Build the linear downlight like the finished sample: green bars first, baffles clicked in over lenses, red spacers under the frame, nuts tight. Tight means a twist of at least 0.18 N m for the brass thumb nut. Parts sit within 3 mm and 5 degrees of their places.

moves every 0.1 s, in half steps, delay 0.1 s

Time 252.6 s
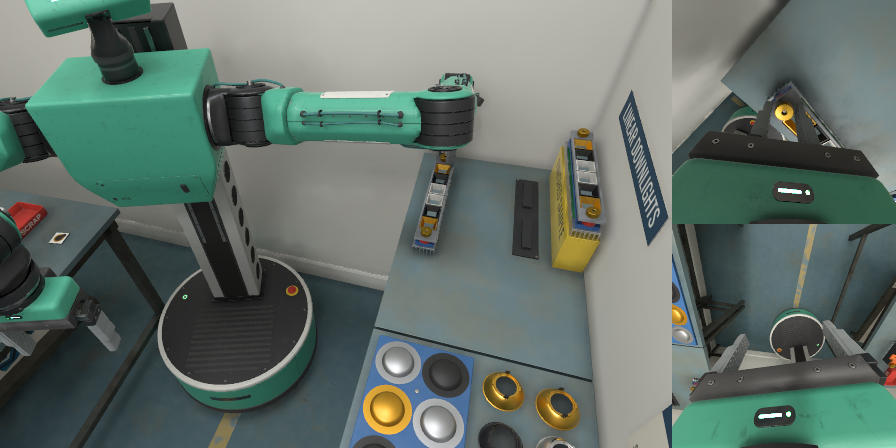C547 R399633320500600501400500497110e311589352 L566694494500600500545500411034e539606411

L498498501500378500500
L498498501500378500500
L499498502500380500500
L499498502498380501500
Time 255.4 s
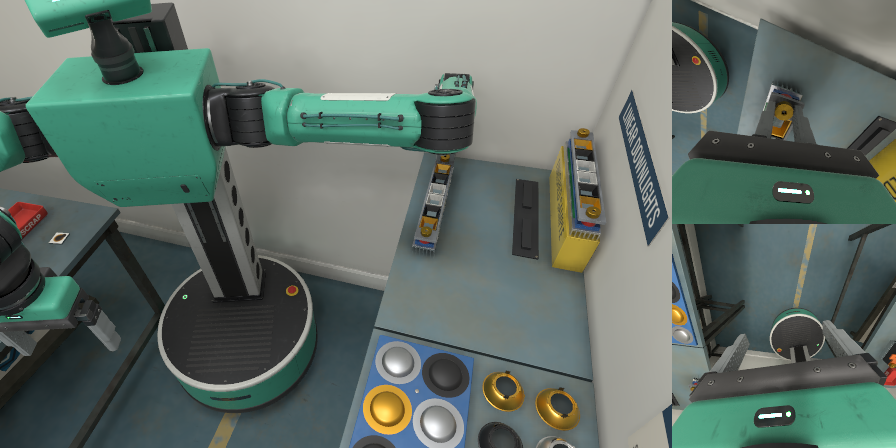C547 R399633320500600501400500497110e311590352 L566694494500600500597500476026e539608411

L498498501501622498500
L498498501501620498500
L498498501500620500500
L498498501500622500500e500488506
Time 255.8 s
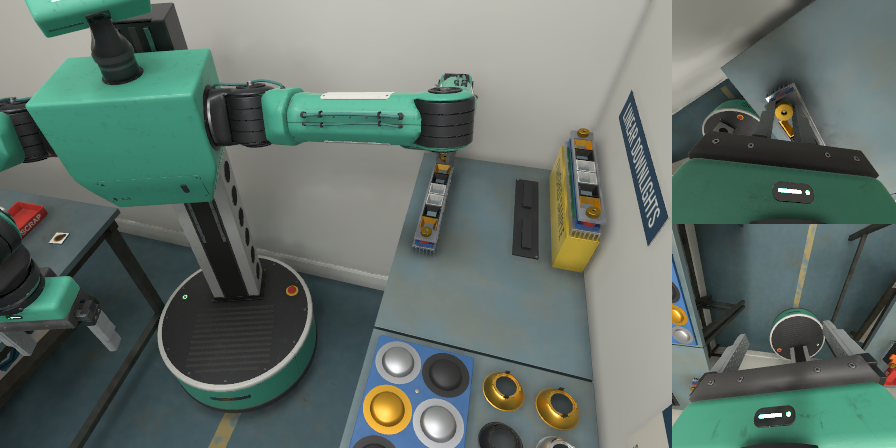C547 R399633320500600501400500497110e311590352 L566694494500600500544500410026e539607411

L499498502501622498500
L499498502501622498500
L499498502501620498500
L498498501501618498500
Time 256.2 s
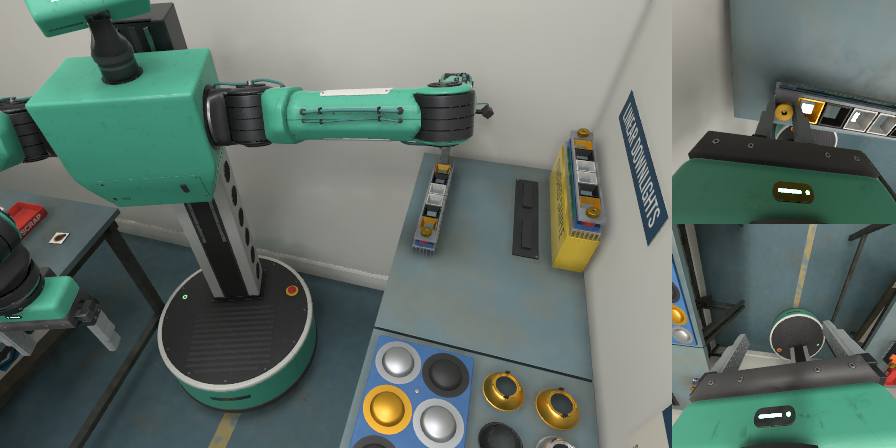C547 R398633320500600501400500497110e311589352 L566694494500600500470500405026e539605412

L498498501501606498500
L498498501502586499510
L498498501502550499509
hold
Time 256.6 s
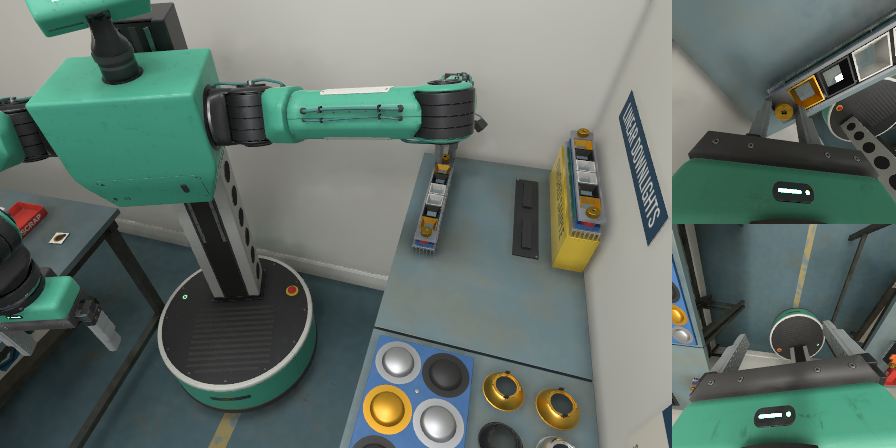C547 R399633320500600501400500497110e311589352 L566694494500600500411500455036e539604413

L499498502
L499498502498498499500
hold
hold
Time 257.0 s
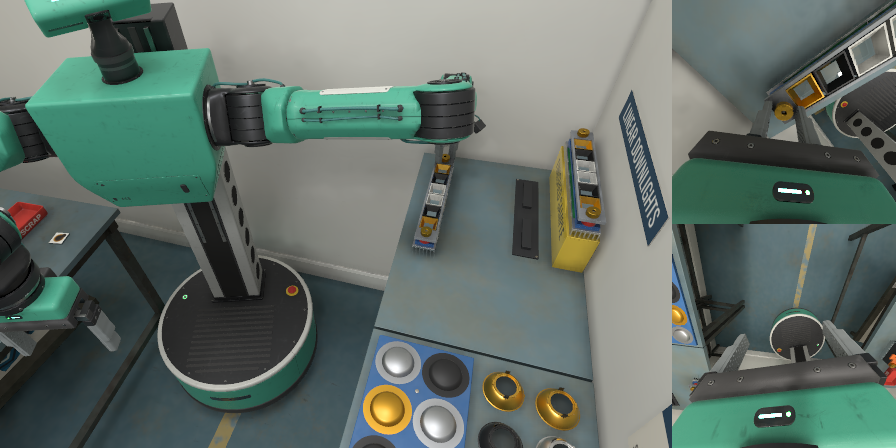C547 R399633320500600501400500497110e311589352 L566694494500600500410500457035e539603412

hold
L498498501500468500500
L498498501500432500500
L499498502499404502500
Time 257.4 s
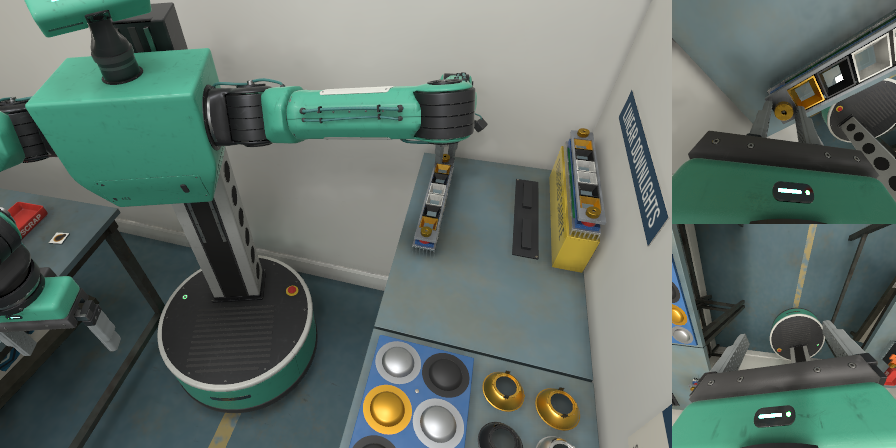C547 R398633320500600501400500497110e311589352 L566694494500600500417500444035e539604412

L499498504499388502500
L497500503500380500500
L498500501500380500500
L498498501498380499500
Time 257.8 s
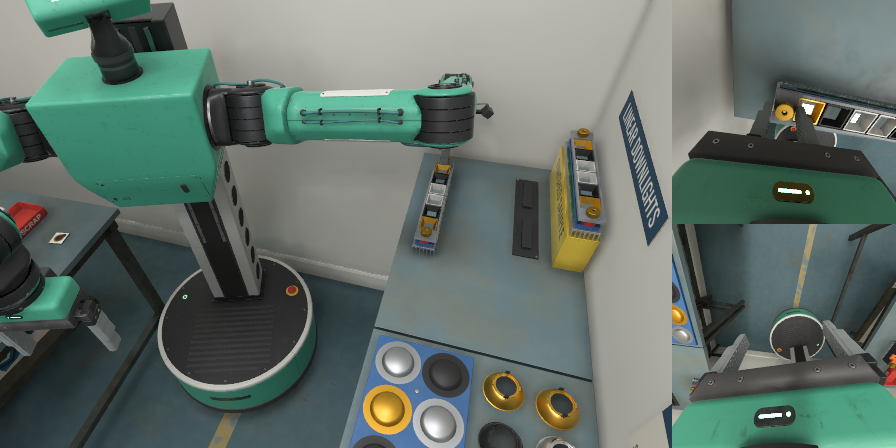C547 R399633320500600501400500497110e311589352 L566694494500600500482500402035e539605412

L499498502498378499500
L498498501498378501500
L499498502498380501500
L499498502500380500500
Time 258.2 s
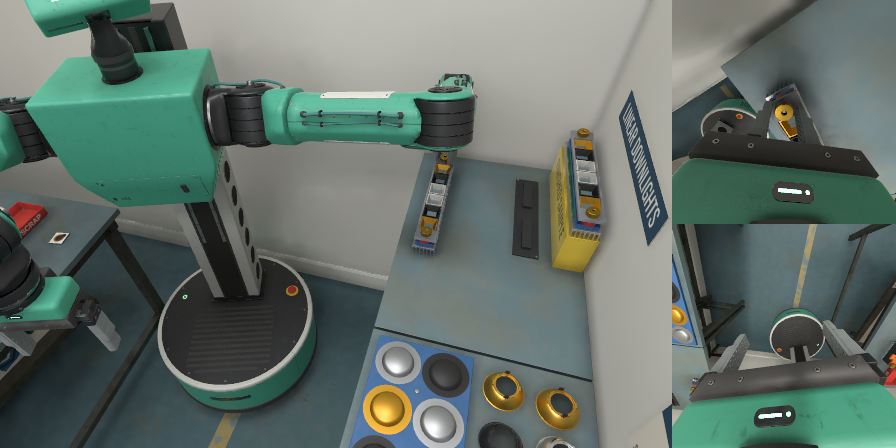C547 R399633320500600501400500497110e311589352 L566694494500600500563500423035e539607411

L498498501500380500500
L498498501500378500500
L498498501498378501500
L499498502498380499500
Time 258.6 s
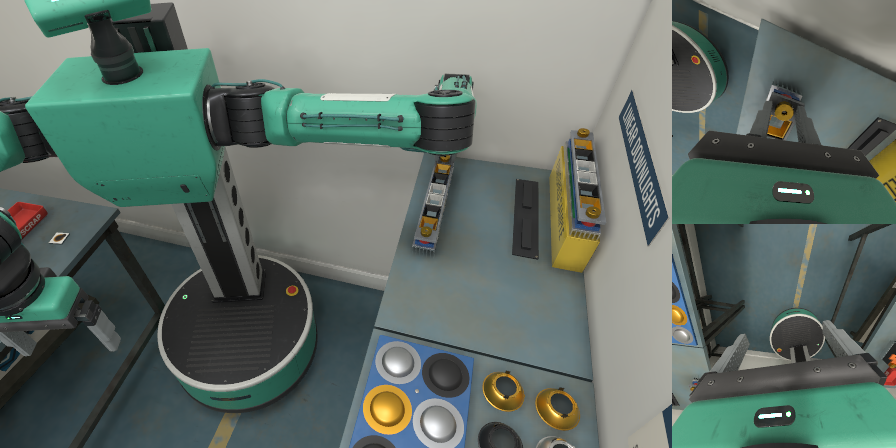C547 R398633320500600501400500497110e311589352 L566694494500600500600500498035e539608411

L498498501500378500500
L498498501499380502500
L498498501498378501500
L499498504500380500500
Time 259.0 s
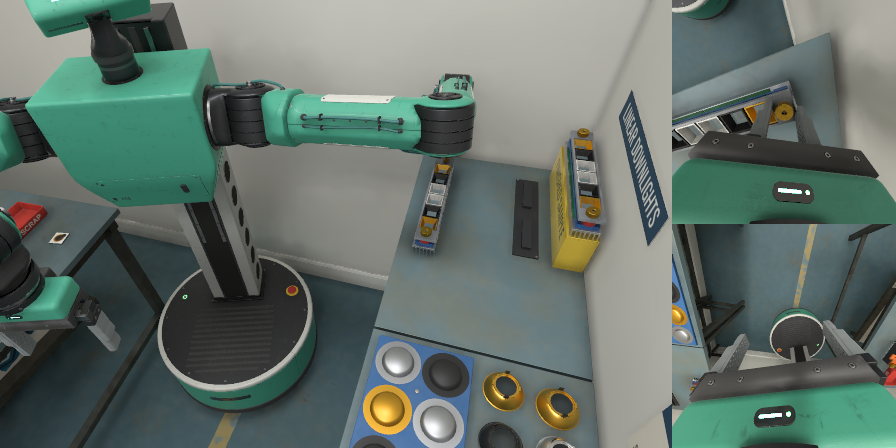C547 R398633320500600501400500497110e311589352 L566694494500600500566500575035e539609410

L497498503500382500500
L498498501500394500500
L498498501500414500488
L499498502500450500500
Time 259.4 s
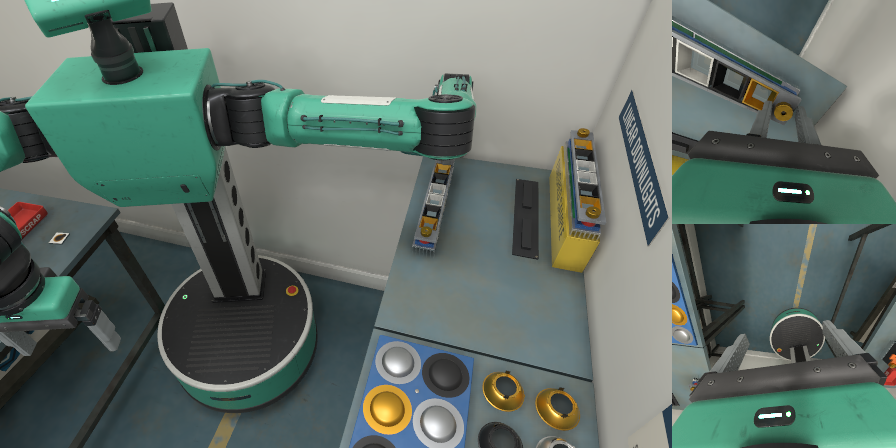C547 R398633320500600501400500497110e311589352 L566694494500600500492500600035e539610410

hold
hold
L499498502500508500500
L499498502500536500497
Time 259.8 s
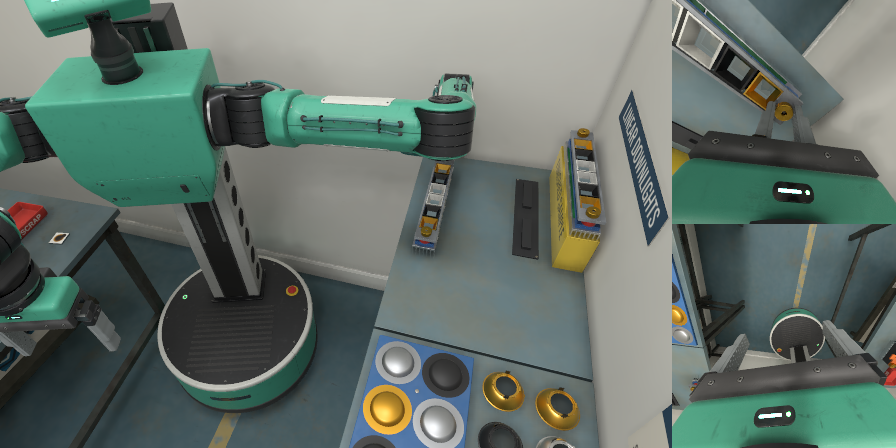C547 R398633320500600501400500497110e311589352 L566694494500600500478500598026e539610410

L499498502500566500500
L499498502501594498500
L499498502501610498500
L499498502501618498500e499490502
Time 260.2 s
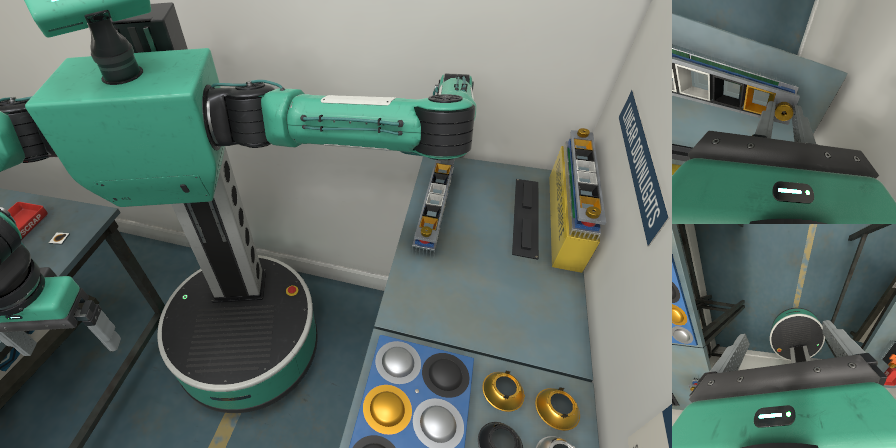C547 R398633320500600501400500497110e311589352 L566694494500600500530500595026e539610410

L498498501500620500500
L498498501500622500500
L498498501501622498500
L498498501501622498500
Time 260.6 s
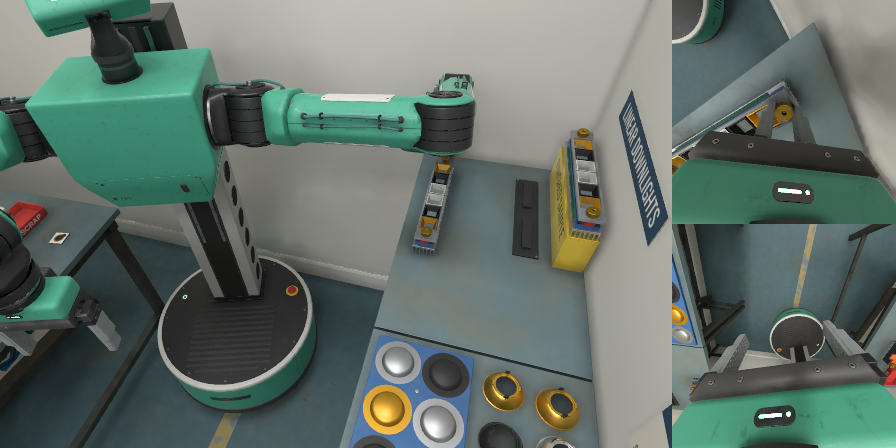C547 R399633320500600501400500497110e311589352 L566694494500600500587500549026e539608411

L498498501501622498500
L498498501500622500500
L498498501500620500500
L498498501501620498500
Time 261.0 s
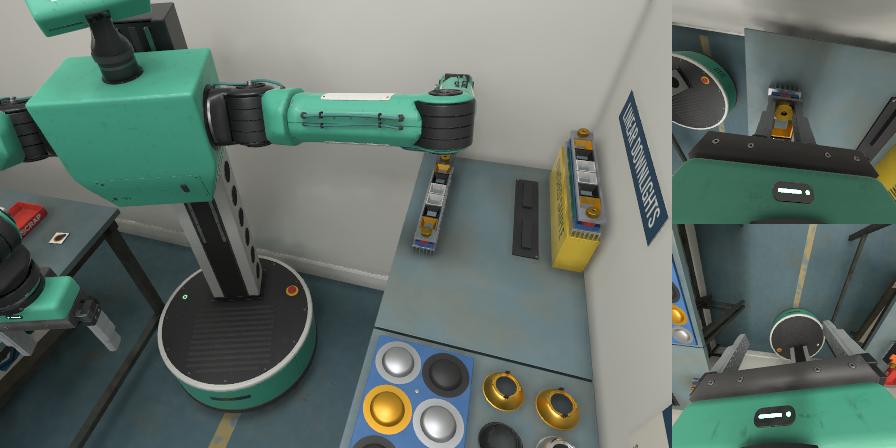C547 R399633320500600501400500497110e311589352 L566694494500600500589500455026e540608411

L498498501501622498500e498490499
L498498501501622498500
L498498501500620500500
L498498501500620500500
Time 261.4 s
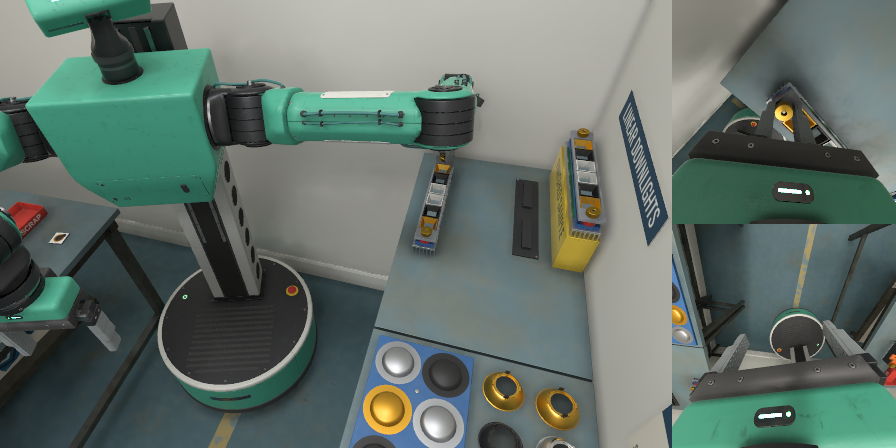C547 R399633320500600501400500497110e311590352 L566694494500600500524500403026e539606412

L498498501500622500500
L498498501501622498500
L498498501501618498500
L498498501501606498500e499488504
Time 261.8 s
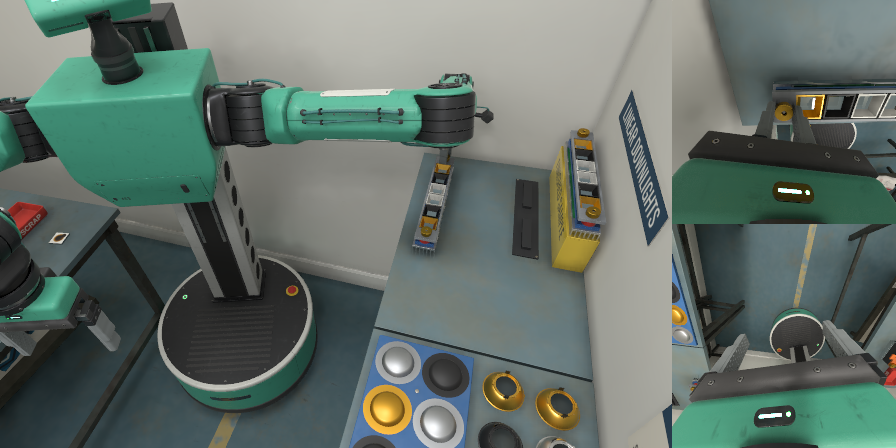C547 R398633320500600501400500497110e311589352 L566694494500600500441500419026e539605412

L498498501500586500509
L498498501500550500500
hold
hold
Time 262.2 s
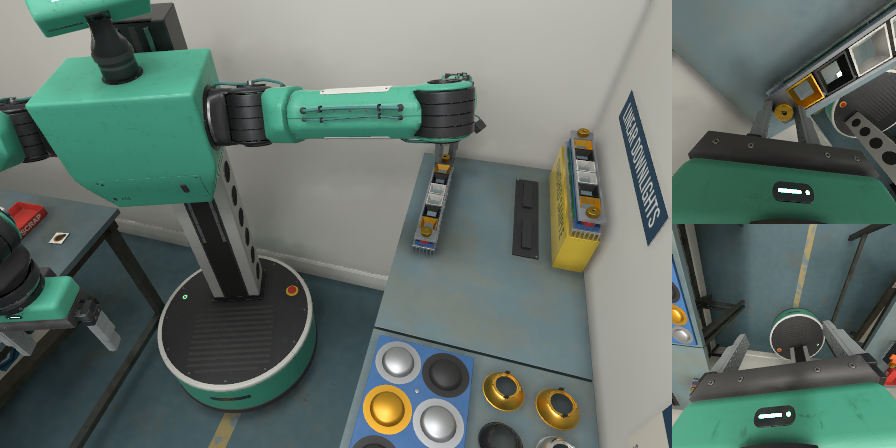C547 R398633320500600501400500497110e311590352 L566694494500600500409499458035e539604413

L499498502501498498500
hold
L498498501500498500500
hold
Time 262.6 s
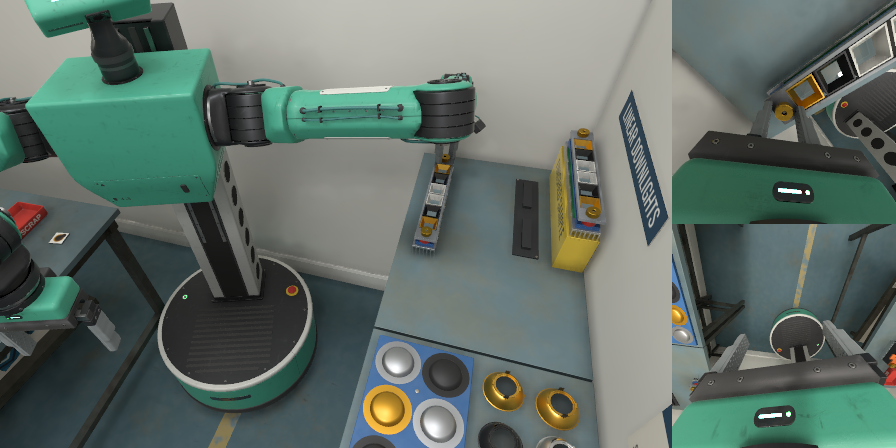C547 R398633320500600501400500497110e311589352 L566694494500600500410500457035e539603413

hold
L499498502500468500500
L499498502500434500500
L498498501500404500500
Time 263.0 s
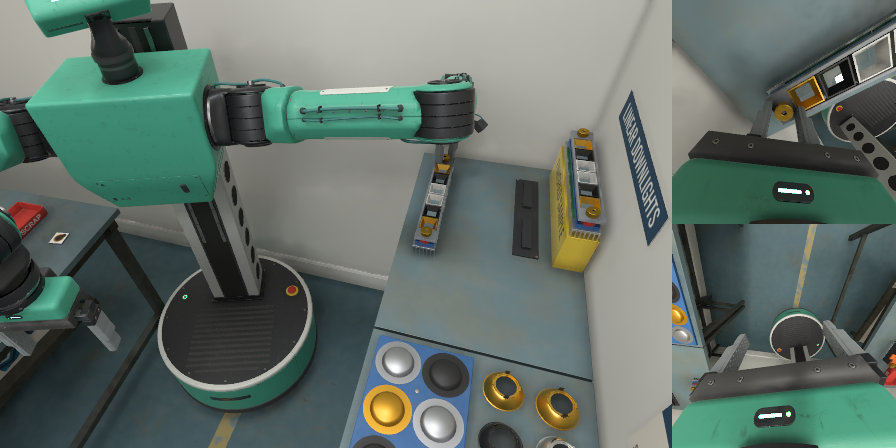C547 R399633320500600501400500497110e311589352 L566695494500600500417500444035e539604413

L498498501500388500500
L498498501498380499500
L498498501498380499500
L497498503498380501500
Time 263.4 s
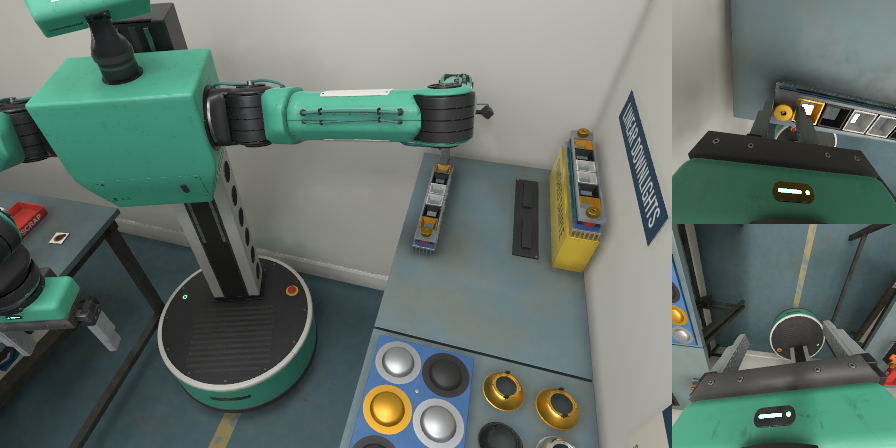C547 R399633320500600501400500497110e311589352 L566694494500600500482500402035e539605412

L499498502499378502500
L499498502499378502500
L499498502500380500500
L497498503498380499500
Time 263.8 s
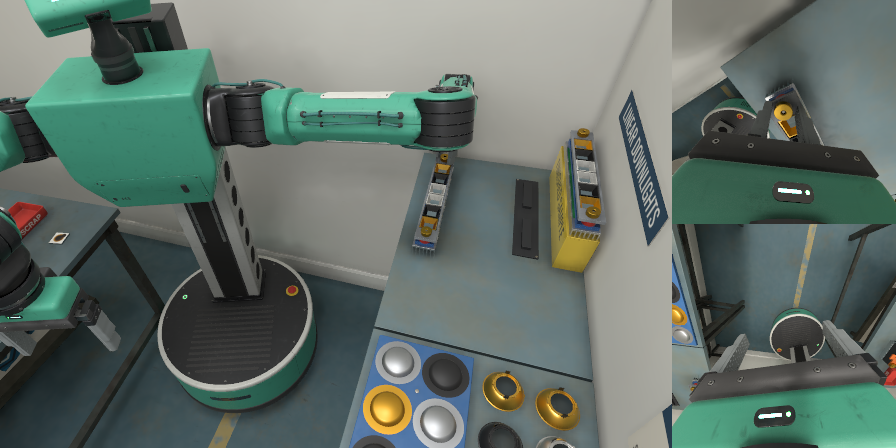C547 R399633320500600501400500497110e311589352 L566694494500600500563500423035e539606411

L498498501498380499500
L498498501500378500500
L498498501500378500500
L498498501500378500500
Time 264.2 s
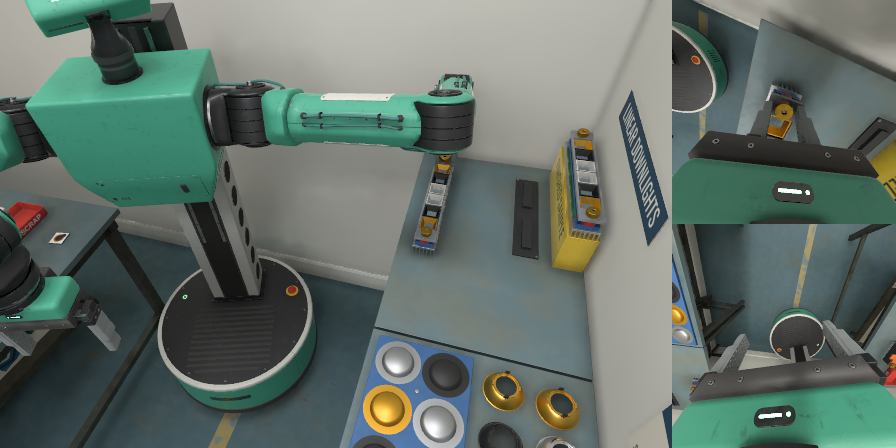C547 R398633320500600501400500497110e311589352 L566694494500600500600500498035e539608411

L499498502498380501500
L499498502498380499500
L497500503500378500500
L498498501500378500500
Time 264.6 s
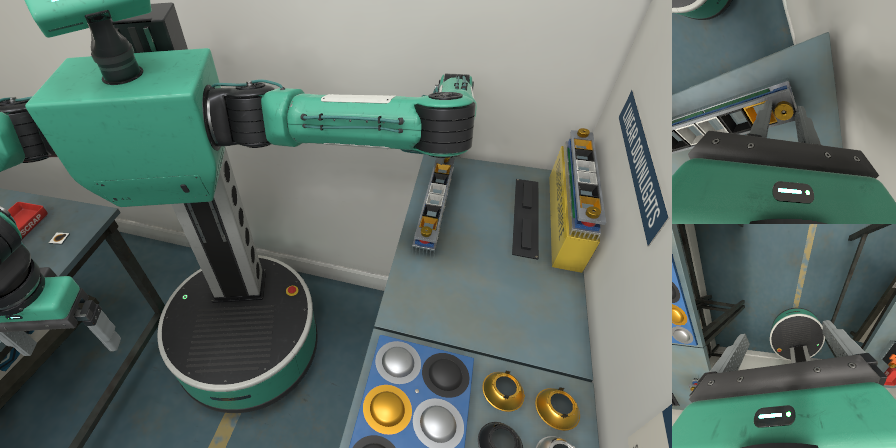C547 R399633320500600501400500497110e311589352 L566694494500600500566500575035e539609411

L499498502500382500500
L499498502498396499500
L498498501498414499488
L498498501500450500500
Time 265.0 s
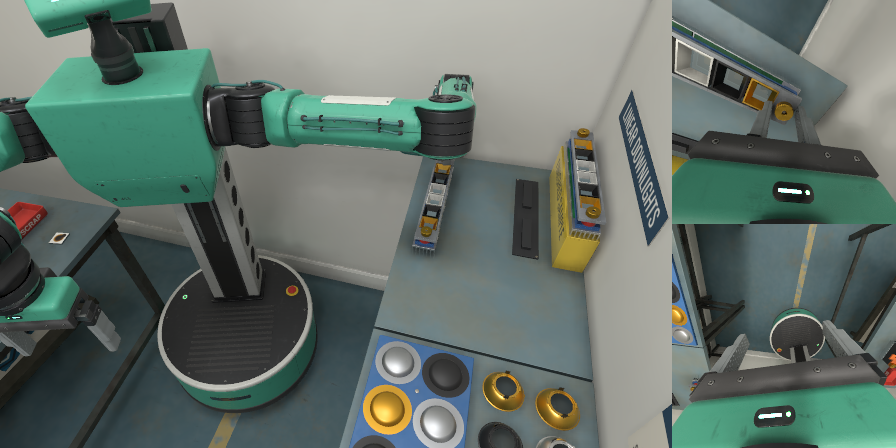C547 R398633320500600501400500497110e311589352 L566695494500600500500500600035e539610410

hold
hold
L498498501500508500500
L498498501500534500500
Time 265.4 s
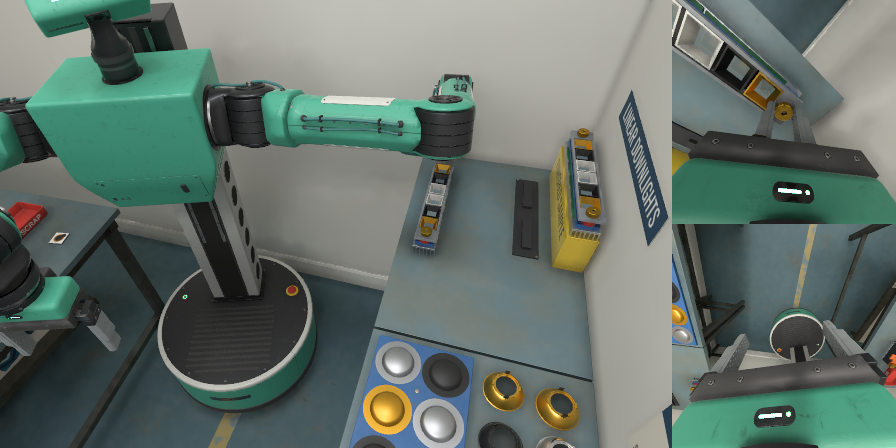C547 R399633320500600501400500497110e311589352 L566695494500600500479500598026e539610410

L498498501500564500500
L499498502500590500500
L499498502500608500500
L499498502500616500500
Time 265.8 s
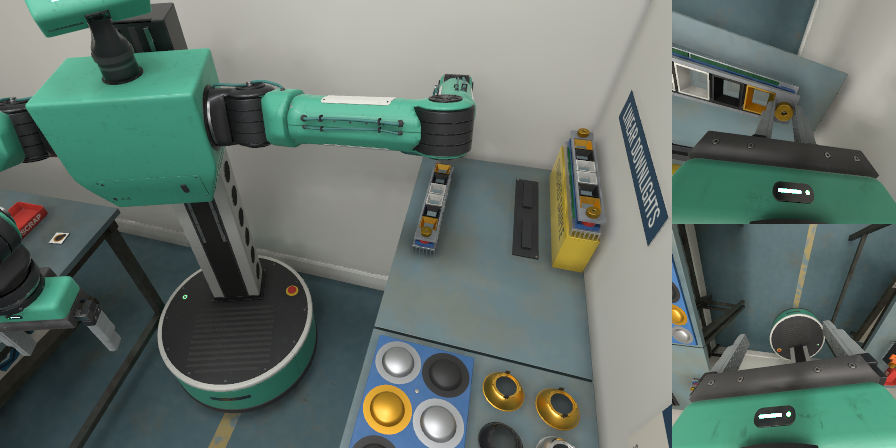C547 R398633320500600501400500497110e311589352 L566695494500600500528500596026e539610410

L498498501500618500500e499490502
L498498501501618498500
L498498501501618498500
L498498501500618500500
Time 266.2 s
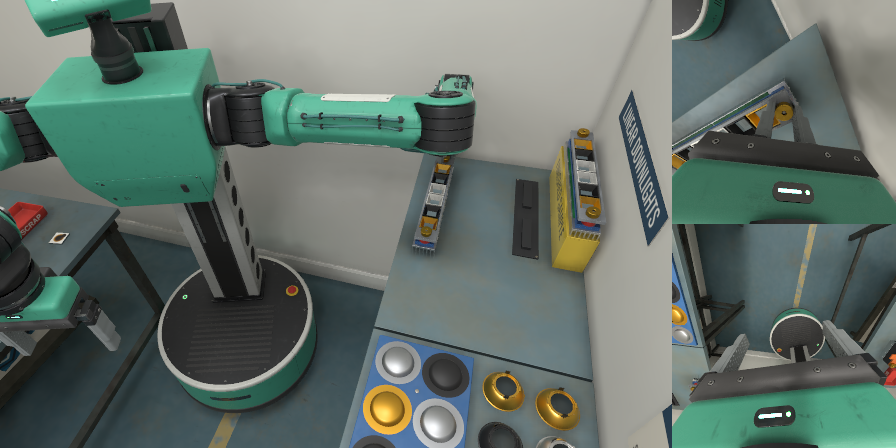C547 R399633320500600501400500497110e311589352 L566695494500600500591500542026e539608411

L498498501500618500500
L498498501501618498500
L498498501501616498500
L498498501500616500500
